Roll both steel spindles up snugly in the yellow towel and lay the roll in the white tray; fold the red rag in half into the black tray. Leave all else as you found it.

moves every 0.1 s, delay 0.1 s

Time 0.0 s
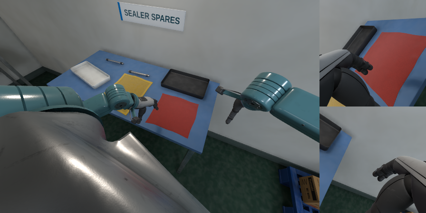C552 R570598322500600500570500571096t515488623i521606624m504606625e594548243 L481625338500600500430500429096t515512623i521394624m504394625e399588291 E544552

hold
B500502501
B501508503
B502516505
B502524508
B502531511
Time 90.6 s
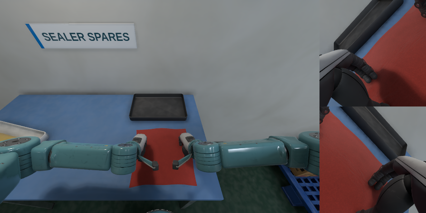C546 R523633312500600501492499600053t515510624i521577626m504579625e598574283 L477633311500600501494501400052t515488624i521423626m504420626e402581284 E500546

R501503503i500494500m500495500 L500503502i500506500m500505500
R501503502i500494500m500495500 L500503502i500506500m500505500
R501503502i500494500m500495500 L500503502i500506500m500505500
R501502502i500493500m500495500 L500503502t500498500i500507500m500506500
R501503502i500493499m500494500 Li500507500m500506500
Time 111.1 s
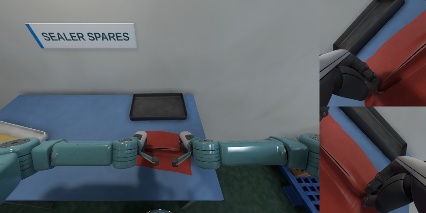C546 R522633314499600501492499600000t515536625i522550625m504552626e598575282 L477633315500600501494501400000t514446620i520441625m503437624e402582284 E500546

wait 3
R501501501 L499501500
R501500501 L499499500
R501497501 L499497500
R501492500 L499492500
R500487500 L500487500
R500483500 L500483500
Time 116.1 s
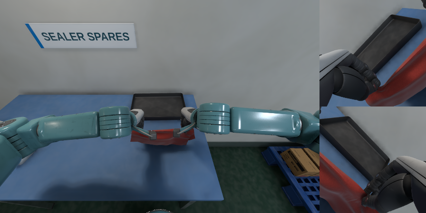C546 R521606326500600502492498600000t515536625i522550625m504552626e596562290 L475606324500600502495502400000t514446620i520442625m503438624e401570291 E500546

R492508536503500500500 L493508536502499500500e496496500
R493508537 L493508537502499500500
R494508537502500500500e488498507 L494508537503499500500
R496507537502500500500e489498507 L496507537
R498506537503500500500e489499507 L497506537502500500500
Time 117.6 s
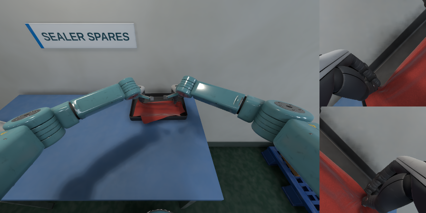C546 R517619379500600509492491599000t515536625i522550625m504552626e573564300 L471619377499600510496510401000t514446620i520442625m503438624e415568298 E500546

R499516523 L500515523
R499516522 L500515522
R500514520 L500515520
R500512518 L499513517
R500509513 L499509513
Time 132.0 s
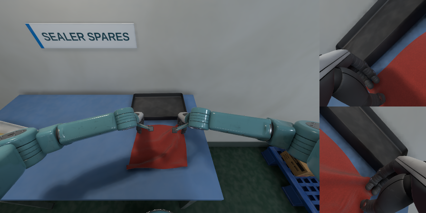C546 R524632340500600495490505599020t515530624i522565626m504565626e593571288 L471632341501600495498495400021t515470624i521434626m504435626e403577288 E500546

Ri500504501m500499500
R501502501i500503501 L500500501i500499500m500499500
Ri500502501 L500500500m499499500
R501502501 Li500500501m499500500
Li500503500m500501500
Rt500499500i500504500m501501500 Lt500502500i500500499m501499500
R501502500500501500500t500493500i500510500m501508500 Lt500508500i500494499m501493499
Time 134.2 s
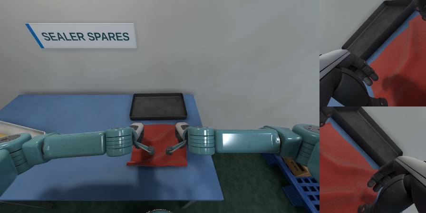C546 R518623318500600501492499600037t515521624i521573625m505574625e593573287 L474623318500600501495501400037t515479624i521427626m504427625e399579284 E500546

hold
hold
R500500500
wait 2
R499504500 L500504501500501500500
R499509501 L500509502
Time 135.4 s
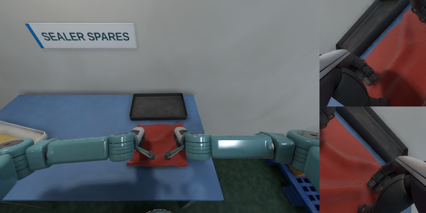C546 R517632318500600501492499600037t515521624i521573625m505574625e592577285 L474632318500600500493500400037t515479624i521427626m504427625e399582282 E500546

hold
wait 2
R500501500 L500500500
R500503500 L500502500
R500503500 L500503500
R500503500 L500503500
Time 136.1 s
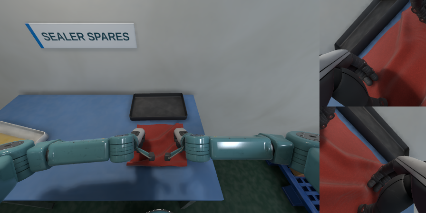C546 R517633318500600501492499600037t515521624i521573625m505574625e592577285 L474632318500600501493500400037t515479624i521427626m504427625e399582282 E500546

hold
R500503500500501500500
Lt501500500
hold
Rt502499500
Rt501504500i500496500m499496500 Lt501495500i500505500m500504500
Rt501505500
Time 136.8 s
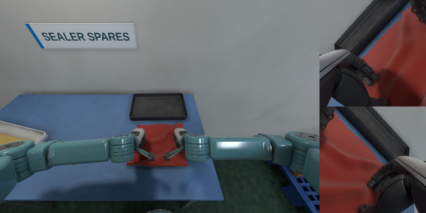C546 R517633318500600500493500600037t514521624i521573625m505574625e592577285 L474633318500600501493501400037t515479624i521428625m504427625e399582282 E500546

Ri500496500m500496500 Li500506500m500505500
Rt501505500i500495500m500496500 L500503500t500496500i500507499m500505500
R501503501t501501500m500496500 Lt500496500i500502499m500505500
Ri500495500m500496500 Lt500496500m500505500
R501502501i500495500m500496500 Lt500496500m500505500
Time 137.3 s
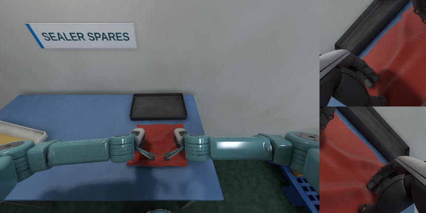C546 R517633318500600500493500600030t514522625i521566625m504567625e592577285 L474633318500600501493501400027t515475624i521432625m504434625e399582282 E500546

Ri500495500m500496500 Lt500495500m500505500
Ri500495500m500496500 Li500499500m500505500
R500503501i500495500m500496500 Lt501499500m500505500
Ri500494500m500496500 L499502501m500505500
Ri500494500m500495501 Lm500505500
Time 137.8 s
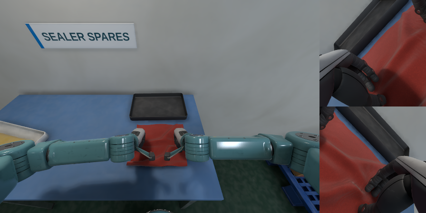C546 R517633318500600501493499600024t514521625i521560626m504561625e592577285 L474633318500600500493500400022t515473625i521430625m504442625e400582282 E500546

Ri500493499m500495500 Lm500505500
Ri500495499m500495500 Lm500505500
R500503498i500498499m500494500 L500503500m500505500
Rm500495500 Lm500506500
Rm500494500 Lt500494499i500501500m500502499
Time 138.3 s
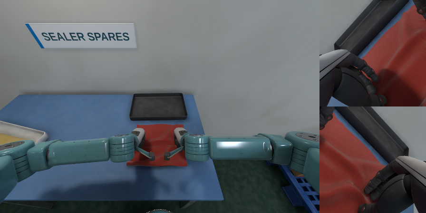C546 R517633319500600501493499600018t514522625i521556626m504554626e592577285 L474633318500600501493501400020t515474625i521430625m504448626e400582282 E500546

Rt501506499i500497499m500498499 Lt502481495i500509498m500505497
Rt502519496i499489496m501494497 Lt503471489i499517495m501508494
Rt503530491i498482493m501491495 Lt504468487i499519494m501510495
R501503500t504532488i498481491m501489494
Ri499484492m500492496 L499502500t501482492
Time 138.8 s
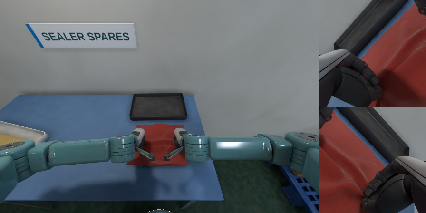C546 R517633318500600501493499600000t515534623i519548623m505546623e592578285 L474633318500600501493501400000t518456620i521442622m506453624e400582282 E500546

Rt504526489m500492496 Li499510496m498509495
R501503501i499483492 Lt500481491i499511496m498510495
Rt503527489i498482492m501491497 Lt500481491i499512496m498511495
Ri498482491m500491495 L500503500t501480491
Rt503528488i498481491m499491495 Lt501480490i500513495
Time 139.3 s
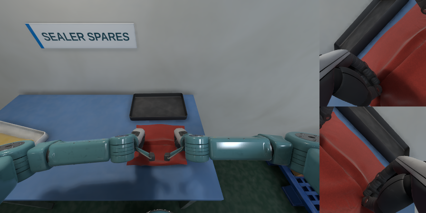C546 R517633318500600501493499600000t516535623i521547624m506545624e592578285 L474633318500600501493501400000t518456621i521442623m505454624e399583282 E500546

Rt503529487i498481490 Lt501479490i500514495
R501503501t503530487 Li499515494
Ri497481489 L499503500
Lt501478489
L499503501
R501502502
hold
R500503502
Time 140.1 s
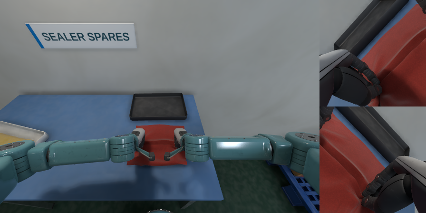C546 R517633318500600501493499600000t515535623i522546624m505544624e592578285 L474633319500600501493501400000t518455621i520441624m504456624e400583282 E500546

R500503502 L499503502
hold
R501502502
L499502502
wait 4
L499501501
R501501502 L499500501
R501498502 L499498501
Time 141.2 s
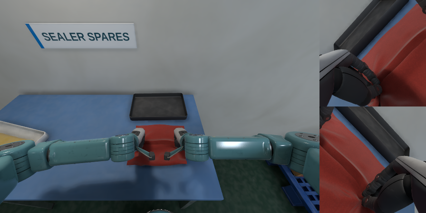C546 R517633319500600501493499600000t515535623i522546624m505544624e592578285 L474633319500600501493501400000t518455621i520441624m504456624e400582282 E500546

R501495501 L500494501
R500490500t504529487 L500489501
R500485500i497481490 L500485500
R500481500 L500481500
R500480500 L500480500
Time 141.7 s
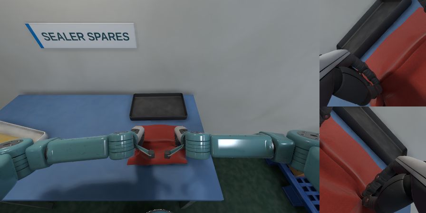C546 R517628319500600501493499600000t515536623i521545624m505544624e592575286 L474628319500600501493501400000t518455621i520441624m504457623e399580283 E500546

R500483500t504530487i497481489 L500483500
R500488500 L500488500
hold
R499499500
L500500500
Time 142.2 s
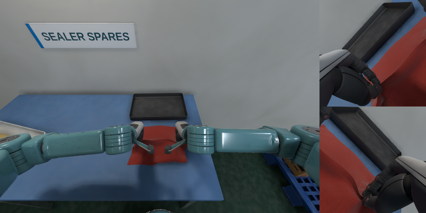C546 R517621319500600501493499600000t515537623i521546624m505545624e593573287 L474621319500600500493500400000t518455621i520441624m504457623e399579284 E500546

R500500500
hold
R500498501 L500498501
R500496502 L500496502
R500491504 L500491503
R500486506e500489506 L500486504
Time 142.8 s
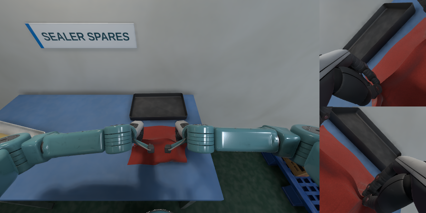C546 R517620319500600501493499600000t515537623i521546624m505545624e592573287 L474620319500600501493500400000t518455621i520441624m504457623e399578285 E500546

R500481508 L500482505
R500480508 L500480506e501488509
R500479509 L500479507
R499479510 L500480507
R499479511 L499480508
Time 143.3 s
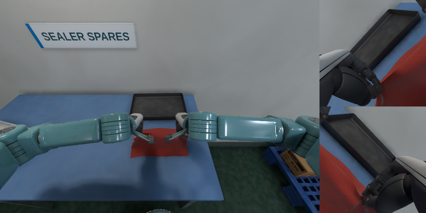C546 R517611323500600501493499600000t515537623i521546624m505545624e592567290 L474611322500600501493501400000t518455621i520441624m504457623e400573288 E500546

R498479512 L498479509
R498480512 L498479510
R498480512 L498480510
R499484510 L499484508
R499488508 L499488506
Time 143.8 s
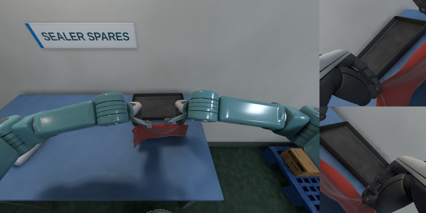C546 R516599330500600501493499600000t515537623i521546624m505545624e590561294 L473599327500600500493500400000t518455621i520441624m504457623e401567292 E500546

R499494504 L499494503
R500497501 L500497501
hold
hold
hold
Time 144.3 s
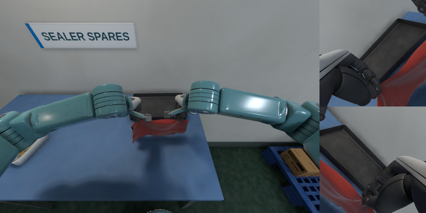C546 R516597331500600501493499600000t515537623i521546624m505545624e590560294 L473597328500600500493500400000t518455621i520441624m504457623e401567292 E500546

hold
hold
hold
hold
hold
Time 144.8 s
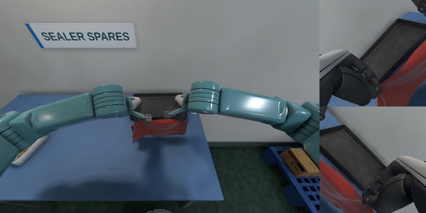C546 R516597331500600501493499600000t515537623i521546624m505545624e590560294 L473597328500600500493500400000t518455621i520441624m504457623e401567292 E500546

hold
hold
R500501505 L499501504501500500500
R500503510501500500500e500497501 L499503510
R500505516502499500500 L499505517502500500500
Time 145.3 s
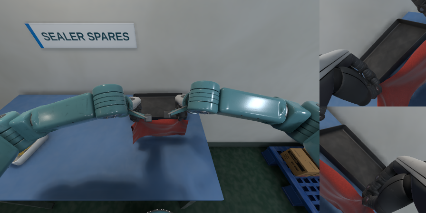C546 R516597332500600501493499600000t515537623i521546624m505545624e590560295 L473597329500600501493501400000t518455621i520441624m504457623e401567292 E500546

R501506522502499500500 L499507523502499500500
R501508527502500500500 L499508528502499500500e502498502
R500509531503500500500 L499508532503500500500e503497503
R500508533 L499508533503500500500
R500508533502499501500 L499508533
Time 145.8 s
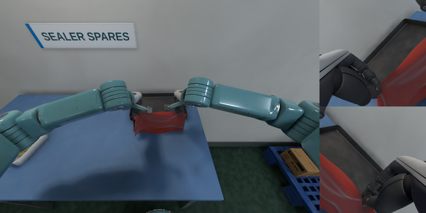C546 R516600344500600504492496600000t515537623i521546624m505545624e588560295 L473600342500600504494504400000t518455621i520441624m504457623e402566293 E500546

R500507534502500501500 L499507534502500500500
R500508534502500500500 L500507535503500499500
R499508533503500500500 L499509534
R499510532e487499505 L499511532502500500500
R500513529502500500500 L500513529502500500500
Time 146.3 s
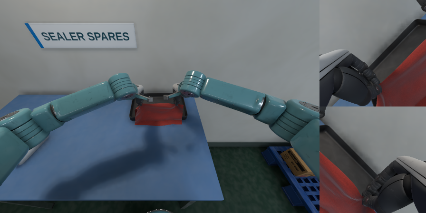C546 R516605362500600507492493599000t515537623i521546624m505545624e582561297 L472605360500600507494507400000t518455621i520441624m504457623e407567295 E500546

R500515526502500500500 L500515526502500500500
R499519523502500500500 L500519523502500500500
R499520522502500500500 L499520522503500500500e511503503
R500520521502500500500 L500521521
R500520521502500500500 L499519521502500500500
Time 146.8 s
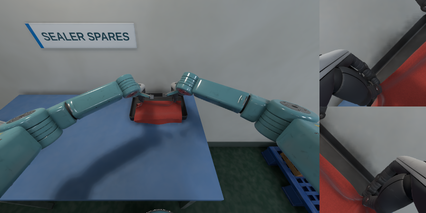C546 R516614377500599510491490599000t515537623i521546624m505545624e572564300 L472615375500599511494511401000t518455621i520441624m504457623e415569298 E500546

R500519520502500500500 L500519520
R500517520502500500500 L500518519502500500500
R500516520 L500517519
R499516519 L499515518
R499514517501500500500 L500514517501500500500
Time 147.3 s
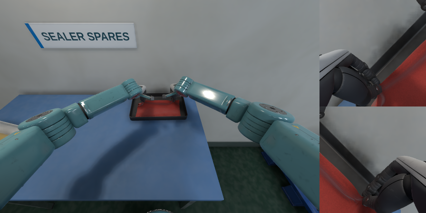C546 R516623387500599512491488599000t515537623i521546624m505545624e563566301 L472623384500599513494513401000t518455621i520441624m504457623e423570299 E500546

R500512515 L500512515
R500509512 L500509512
R500506508501500500500 L500506508501500500500
hold
R501501501501501500500
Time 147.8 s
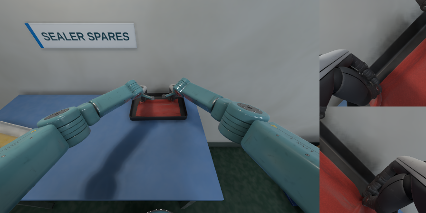C546 R516629394500599513491487599000t515537623i521546624m505545624e549566301 L472629392500599514494514401000t518455621i520441624m504457623e433570300 E500546

L500500500
hold
hold
hold
R500498498 L500497498
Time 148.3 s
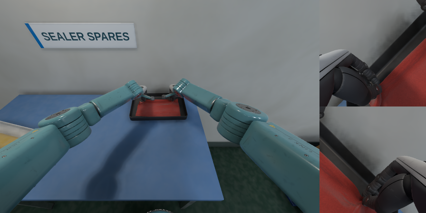C546 R516629394500599514492486599000t515537623i521546624m505545624e550566301 L472629392500599514494514401000t518455621i520441624m504457623e433570300 E500546

R500495495 L500495495
R500491491499500500500 L500491491499499500500
R500487487 L500487488498499500500
R500484485498500500500 L500484486498500500500
R500484484e524493501 L500483485
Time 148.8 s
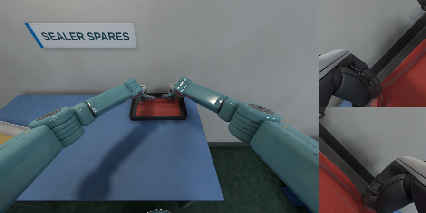C546 R516624389500599512492488599000t515537623i521546624m505545624e560566301 L472624387500599512495512401000t518454621i520441624m504457623e425570299 E500546

R500484485498500501500 L500484485498500500500
R501484485 L500484485e485493500
R501485485498500500500 L501485485498500500500
R500485485 L501485485498500499500
R499485485498500500500 L500485485498500500500
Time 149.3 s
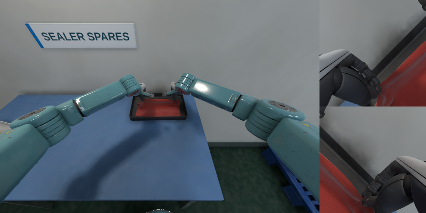C546 R516616381500599510492490599000t515537623i521546624m505545624e570563300 L472616378500600510495510401000t518454621i520441624m504457623e417568299 E500546

R500485486498500500500 L500485486498500500500
R501487486498500500500 L501487486
R500489486 L500489486498500500500
R500492486 L500492486
R500495487499499500500 L500495487
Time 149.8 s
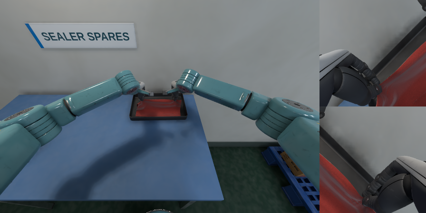C546 R516609374500600508492492599000t515537623i521546624m505545624e575562300 L472609372500600507495507400000t518455621i520441624m504457623e413566298 E500546

R501498488 L500498488
R500498489499500500500 L501498489
R500499492 L500499492
R500500495 L500500495
hold
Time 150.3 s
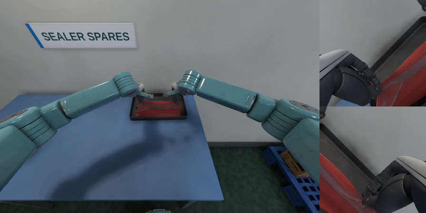C546 R516608369500600507491493599000t515537623i521546624m505545624e579562299 L472608366500600507495507400000t518455621i520441624m504457623e410567297 E500546

R500500499 L500500499
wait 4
R500499499 L501499499
R500498497 L501498496
R500496494 L501496494
R500495493 L500496492
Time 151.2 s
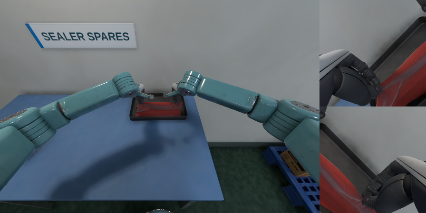C546 R516608367500600507491493599000t515537623i521546624m505545624e580562298 L472607364500600507495507400000t518455621i520441624m504457623e409567296 E500546

R501496494 L500497493
R501498495 L500498495
hold
hold
hold
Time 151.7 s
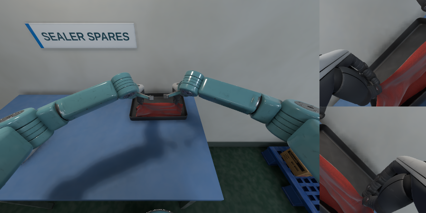C546 R516606365500600507492493599000t515537623i521546624m505545624e581562298 L473606362500600507495507400000t518455621i520441624m504457623e408567296 E500546

hold
hold
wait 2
R500501501 L500502501
R499504503 L500504503
R499508505500501499500 L499508505
